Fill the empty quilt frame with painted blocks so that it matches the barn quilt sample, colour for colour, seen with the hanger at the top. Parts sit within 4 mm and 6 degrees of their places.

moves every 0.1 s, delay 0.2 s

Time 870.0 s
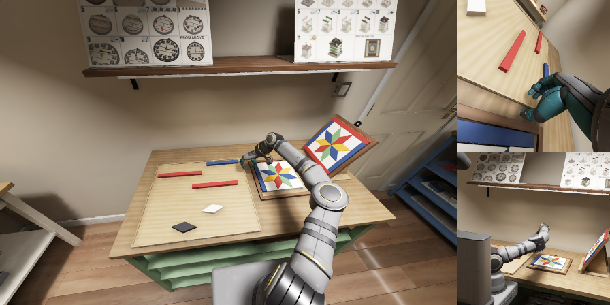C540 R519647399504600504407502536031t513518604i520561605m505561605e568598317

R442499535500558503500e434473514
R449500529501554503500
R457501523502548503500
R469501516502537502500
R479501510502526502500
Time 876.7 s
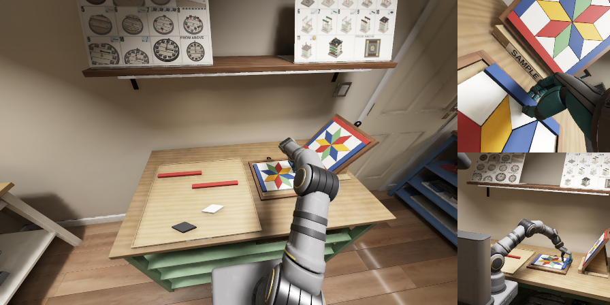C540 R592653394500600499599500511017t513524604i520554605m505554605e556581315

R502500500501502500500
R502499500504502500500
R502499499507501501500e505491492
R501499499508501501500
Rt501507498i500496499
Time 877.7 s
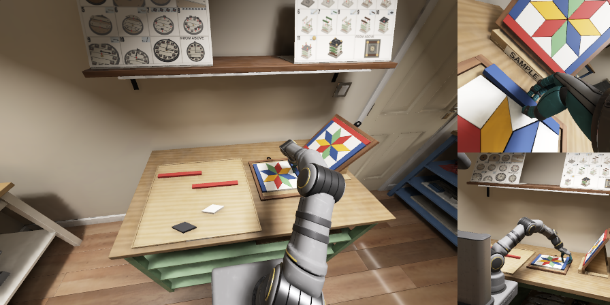C539 R595651395499600507600500509019t512523605i520554605m505555605e559577314

R500498500t500497500i500504500m500503500
R500497500
R500496500i500502500m500502500
hold
Ri500501500
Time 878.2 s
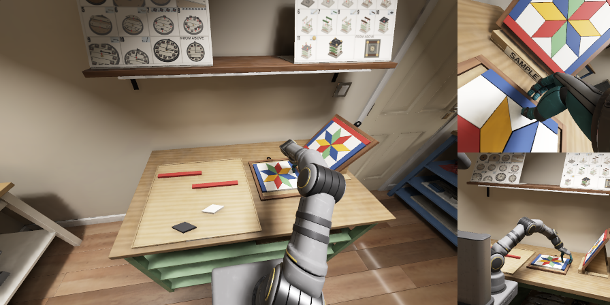C539 R595651395499600507600500510027t512520605i520559605m505559605e559576314

hold
hold
R500494500
R500488500
R499484500
R498484500500499500500t501499500i500501500m500501500
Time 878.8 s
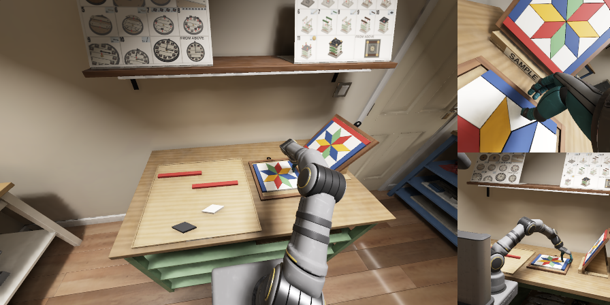C539 R594650395499600507600500510028t512519605i520560605m505560605e559576313

R495488501500498500500
R489493501500496500500
R475497503500492500500t500499500
R459499505499487500500
R440500507499481500500
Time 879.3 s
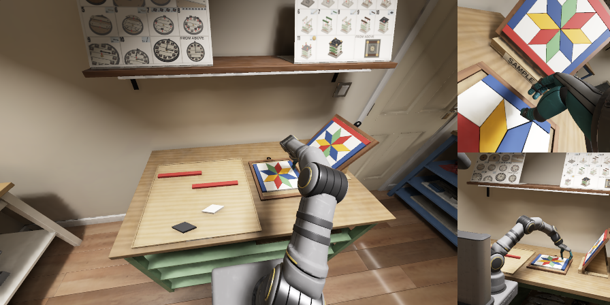C539 R592645395499600507599500512030t513518605i520561605m505561605e557573312

R424500507499477500500e481487494
R410500508499473500500e479487495
R402500507499471499500e477490497
R396500506498469499500e475493499
R393500505498469499500e474496502
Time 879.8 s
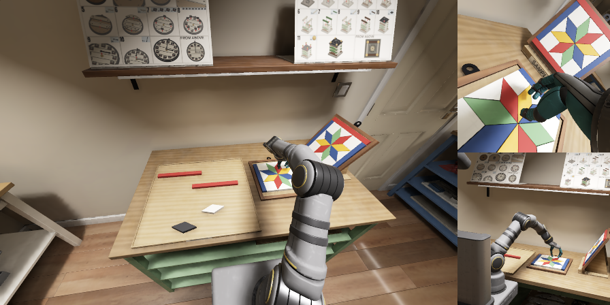C540 R564647397498600505592500539030t513518605i520561605m505561605e548570309

R391500503498468500500e473500505
R390500502499468500500e472503507
R389500500499468500500e471508509
R387500498499469499500e469512512
R387500496500469499500e466516513
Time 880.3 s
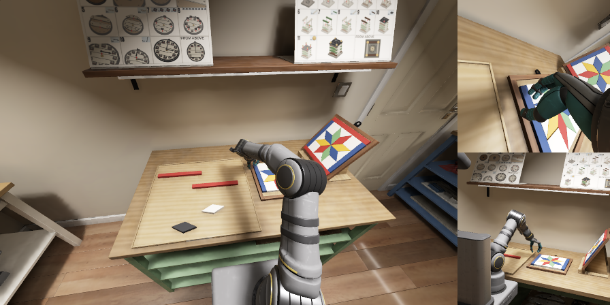C539 R524645399497600502567500574030t513518605i520561605m505561605e539568312

R386500494500469499500e463520514
R386500492500468499500
R386500490500468499500
R389500488500469499500
R394500487500471500500
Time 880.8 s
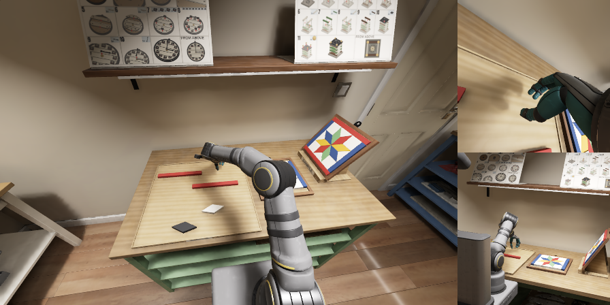C539 R484645398499600501535500594030t513518605i520561605m505561605e528574316

R407502487500475500500
R422505488500479500500
R444506491500484500500
R464505494501489500500
R481503497
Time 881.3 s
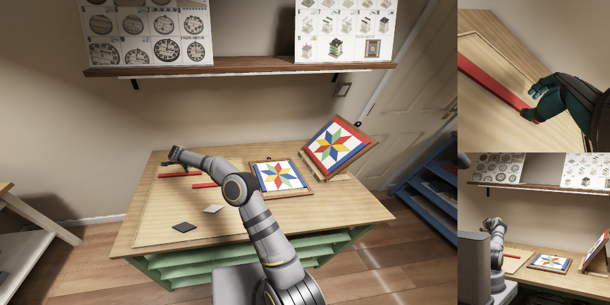C539 R444646393500600499498501600030t513518605i520561605m505561605e508589318

hold
hold
hold
hold
hold
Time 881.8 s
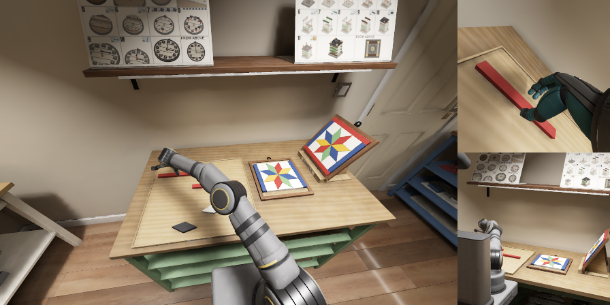C539 R435647391501600500488500599030t513518605i520561605m505561605e501595316

hold
hold
hold
R502499500
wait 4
R501505504
R500511506499501500500
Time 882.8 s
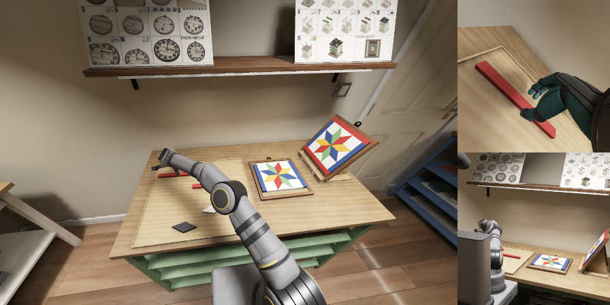C539 R435647392500600500488500599030t513518605i520561605m505561605e502595316

R500516506
R500516503t500503500i500497500m500498500
R500513501t500505500i500494500m500496500
R501509500t500505500m500496500
Rt500505500i500495500m500496500
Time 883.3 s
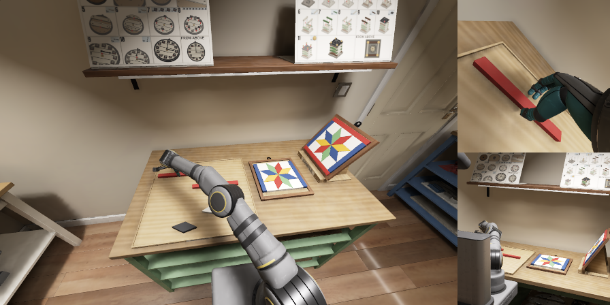C539 R435652393501600499489501599028t513519605i520559605m505560605e500599316

Rt500504500m500495500
Rt500502499m500499500
Rt500506498i499496499m500499499
Rt500509497i499495498m500498498
hold
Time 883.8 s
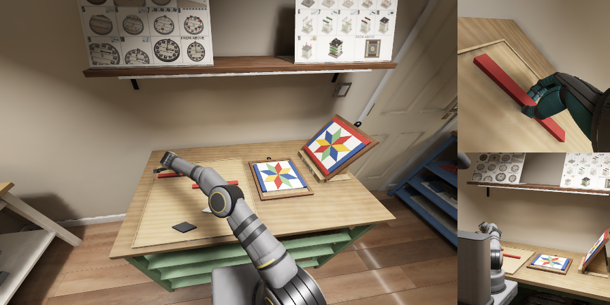C539 R435654393500600500489501599019t513523604i520555606m505555605e500600317

Ri499494498m500496499
Rt501508498
R501498500
R501492500
R501485501
R501479501
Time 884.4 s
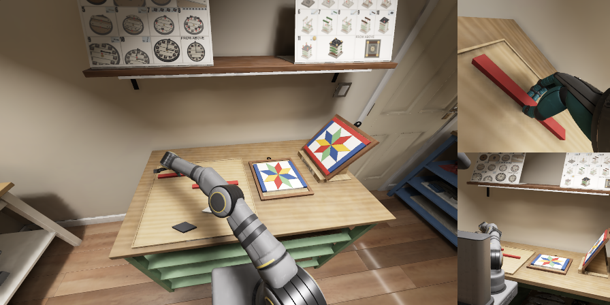C539 R435654393501600499489501599017t512524604i520554605m506555605e500600317

R503477501
R507480501
R514484503e517485505
R530490506
R548494510
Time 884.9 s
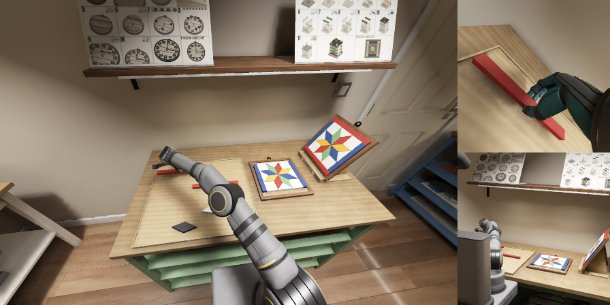C539 R436646393500600499489501599017t512524604i520554605m506555605e500597316

R570497513500499501500
R587498516
R601499518e572463500
R609500520e571471495
R613500521e569479492
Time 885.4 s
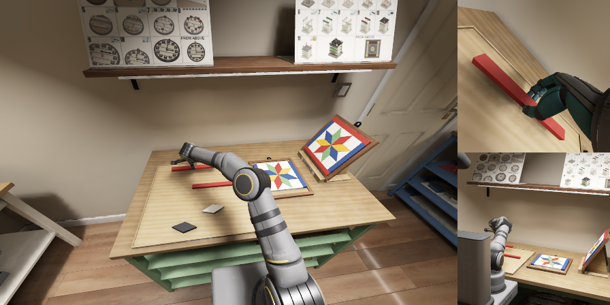C539 R458645398500600500488500599017t512524604i520554605m506555605e518584320

R615500521e565486490
R615500521t502508498e563494489
R615500521500499499500e560502490
R615499522e558510491
R614499522e555518492
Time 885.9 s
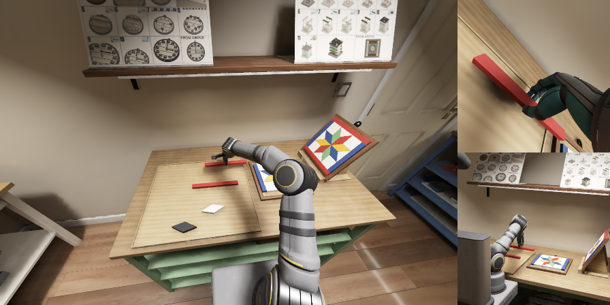C540 R504647407500600500488500599017t513524604i520554605m506555605e547578316

R611500521
R606502520
R594505517
R579508515500499500500
R558509510
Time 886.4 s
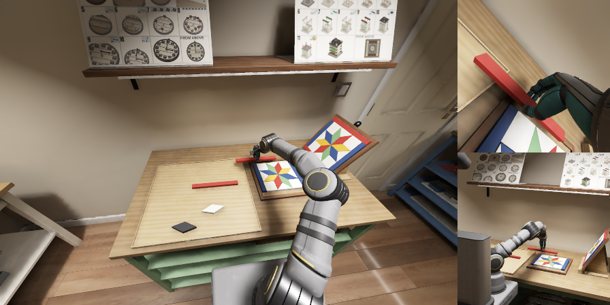C540 R542647415500600500487500599017t513524604i520554605m506554605e563584314

R538508507
R521505504
hold
hold
hold
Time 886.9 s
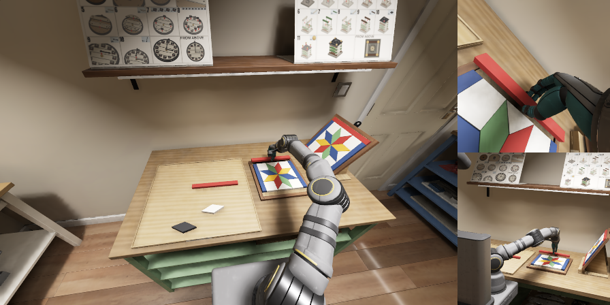C540 R562650418500600500486500599017t513524604i520554605m506554605e570594315

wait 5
R499499500
hold
hold
R499503500500500499500
R500506500
R500509500500500498500
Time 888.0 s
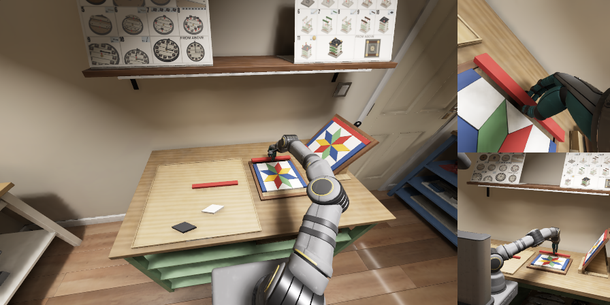C540 R562650418500600500486500599017t513524604i520554605m506554605e570594315

R500509499500500499500
R500506496
R501503493
R501501493
hold
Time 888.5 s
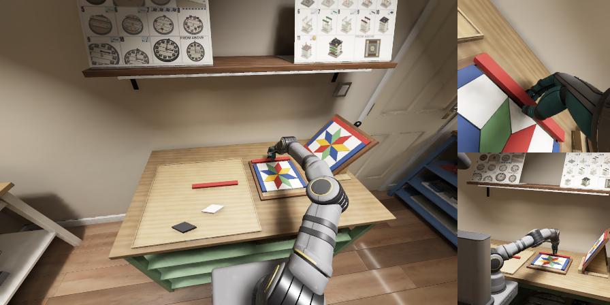C540 R562653418502600500486500599017t513524604i520554605m506554605e570594315

hold
hold
R500500500500501500500
R500500502499502501500
R500499502499502504500
R501499501499501506500
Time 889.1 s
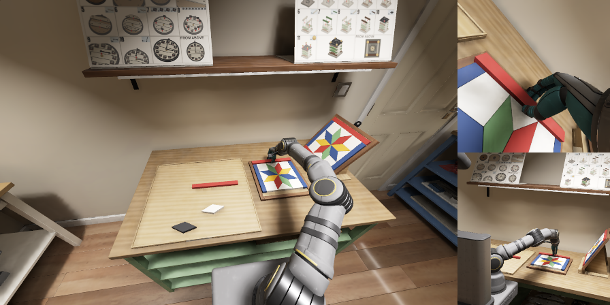C540 R562653416502600500487500599017t513524604i520554605m506555605e571593314

R501499501500501506500
R501499500500500504500
R502499500
R504499500
R505500500
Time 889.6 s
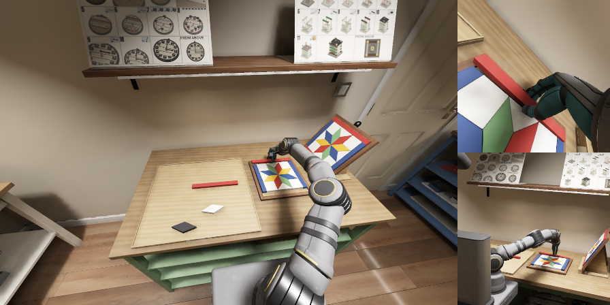C540 R562653417496600499488500599017t513524604i520554605m506554605e571595314

R504500500500499500500t500506499i500496499m499498499
Rt500502500i500499500m500499500
Rt500499500i500501500m500501500
Rt500499500i500501500
Rt500498500i500502500m500502500
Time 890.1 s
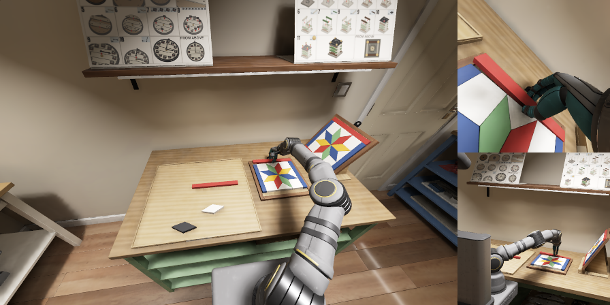C540 R563653417495600499487500599018t513523604i520554605m505555605e572596314

Rt500498500i500503500m500503500
Rt500497500i500504500m500503500
Rm500503500
hold
Rt500499500
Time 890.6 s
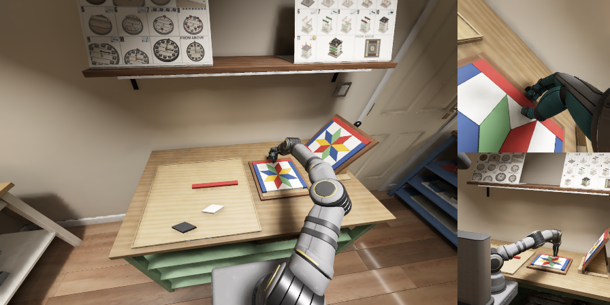C540 R563653417495600499487500599025t513520604i520558605m505558605e572596314

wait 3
R500499500
R500498500
R500497500
R500496500
hold
hold
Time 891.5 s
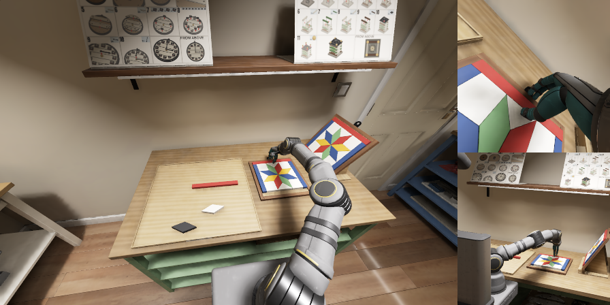C540 R563653417495600499487500599028t513519604i520559605m505560605e572596314

hold
hold
R500494500e502502500
R499488500
R499484500
R498484499t500498500i500501500m500501500
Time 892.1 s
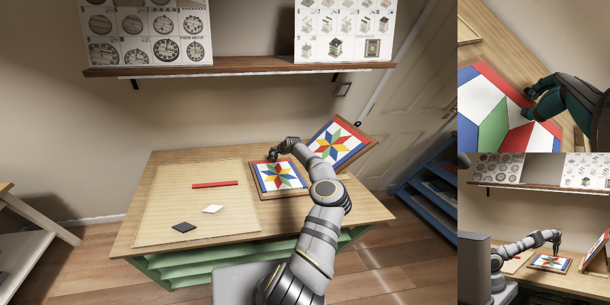C540 R563651417495600499487500599028t513519604i520559605m505560605e572596314

R494488497
R488494494t500499500i500501500
R473497487
R457499478
R438499469500500499500
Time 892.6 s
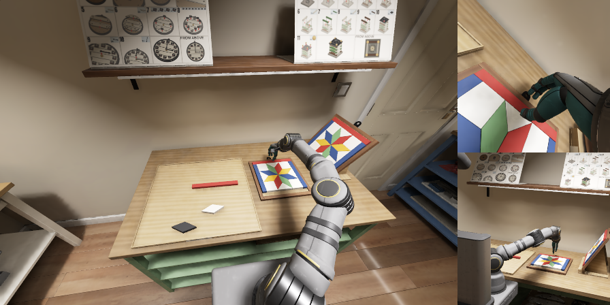C539 R563645417495600499487500599030t513518604i520560605m505561605e574591314

R424500461
R415500456500500498500e468451483
R411501453
R409501452499501499500
R408500452499501499500
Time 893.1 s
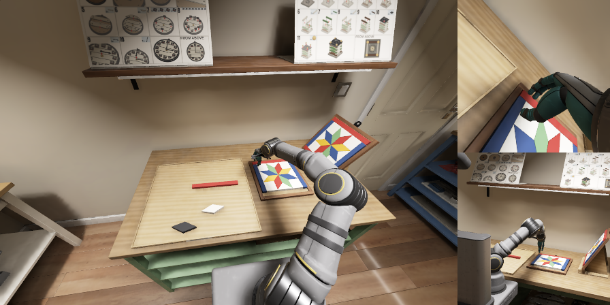C539 R537644404497600500487500599030t513518604i520561605m505561605e568576308

R409500453500501499500e448472488
R412500454e452480490
R420502458500500499500e459488494
R431504464e466494498
R448504473500500499500e475498501
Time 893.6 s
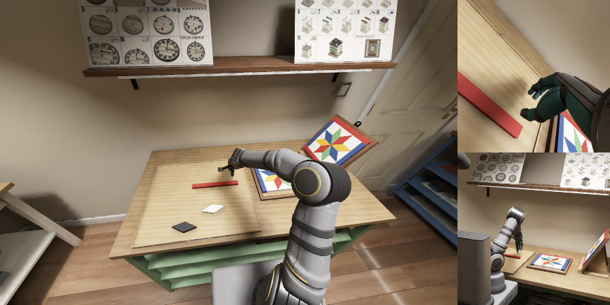C540 R497647383499600500488500599030t513518604i520561605m505561605e543563301

R465505482
R481503490
hold
hold
hold
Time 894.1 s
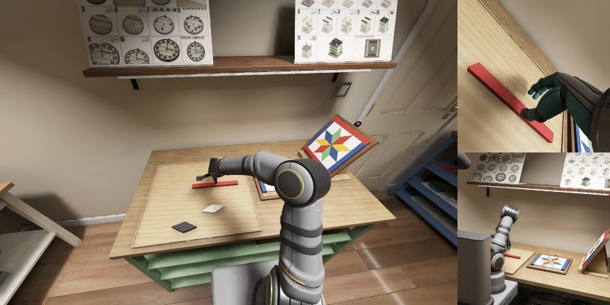C540 R482648376500600500488500599030t513518604i520561605m505561605e537563302

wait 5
R502500501
hold
hold
hold
hold
R500507498
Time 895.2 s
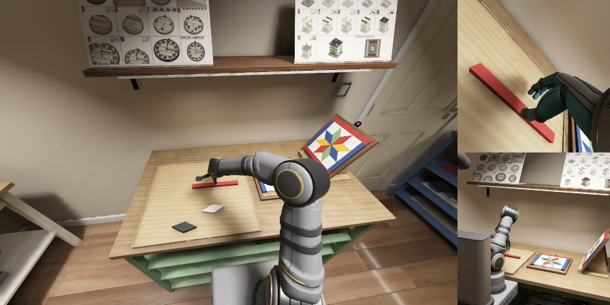C540 R482649376500600500488500599030t513518604i520561605m505561605e537563302

R500514496
R500518496
R500518497t500503500i500497500m500498500
R501514499t500505500i500495500m500496500
R501510500i500495500
Rt500504500i500495500m500496500
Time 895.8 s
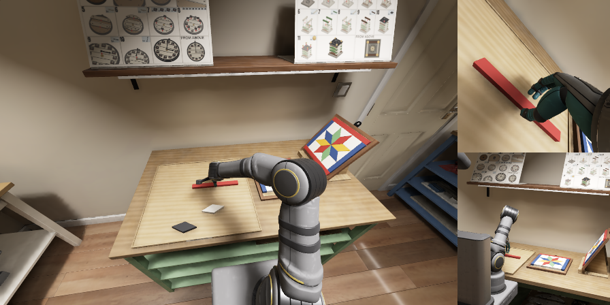C540 R482653375500600500488500599029t513518604i520560605m505560605e535564303

Rt500504500m500496500
Rt500501500i500499500m499500500
Rt500505499i499497499m500499500
Rt501508498i499496499m500498499
hold
Rt501509498i499494499m500496499
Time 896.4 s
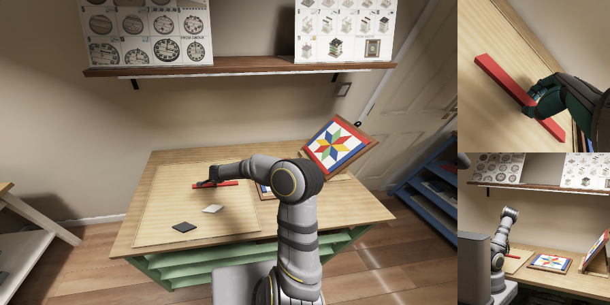C540 R482656375500600500488500599019t513524604i520555605m505556605e535564304

hold
R501498501i499494498
R501493500
R501486500
R501480500
R503478501
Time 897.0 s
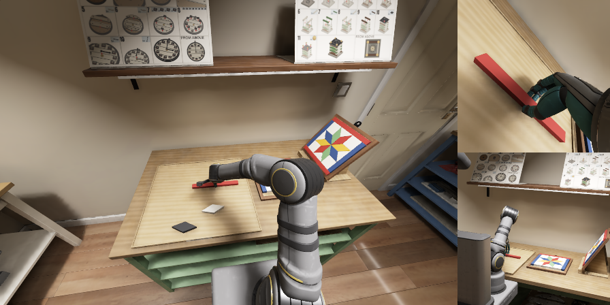C540 R482655375500600500488500599017t513524604i520554605m505555605e535564304

R507480501
R514484502
R530490503
R549495504
R569498504e525490478
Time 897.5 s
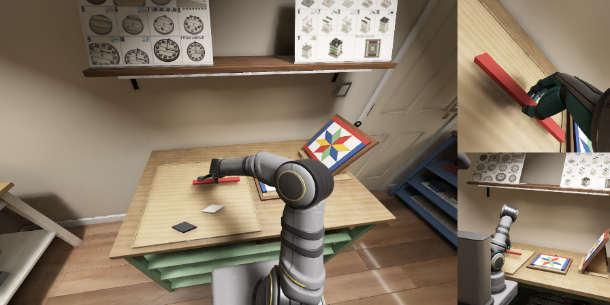C540 R485648375500600500488500599017t513524604i520554605m505554605e537561300

R585499502e530490475
R595500498e535492472
R600500494
R601500489
R601500485
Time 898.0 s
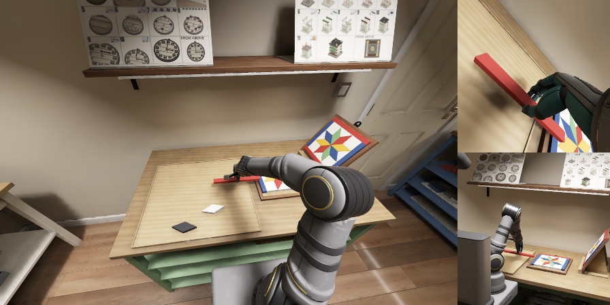C539 R519645376500600500488500599017t513524604i520554605m505554605e551555290

R599500481500499500500e561515462
R595501478e563522459
R586503477e557525459
R573506477e546525463
R553508482
